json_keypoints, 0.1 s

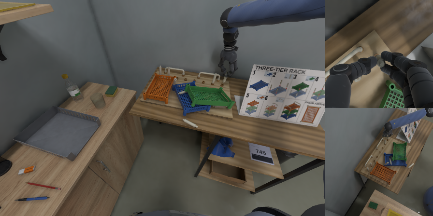R 940 -499 124, 5 -27 -96, -87 -49 9, 6, tips 0 -14 176, 15 13 177, -15 14 178. Base. Camera 138 -10 629, 69 -3 -72, -5 -100 0
{"arm": {"points": [933.4, -466.7, 239.5, 950.8, -492.6, 122.9, 928.5, -505.2, 125.2], "thumb": [0.0, -14.5, 176.0], "index": [15.2, 13.3, 177.1], "middle": [-15.2, 14.4, 177.6]}, "base": [0.0, 0.0, 0.000]}

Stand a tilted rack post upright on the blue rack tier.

{"arm": {"points": [934.5, -468.5, 234.2, 949.5, -493.6, 117.4, 932.1, -503.5, 119.0], "thumb": [0.0, -10.8, 173.9], "index": [15.2, 12.0, 176.6], "middle": [-15.2, 8.5, 175.5]}, "base": [0.0, 0.1, 0.000]}
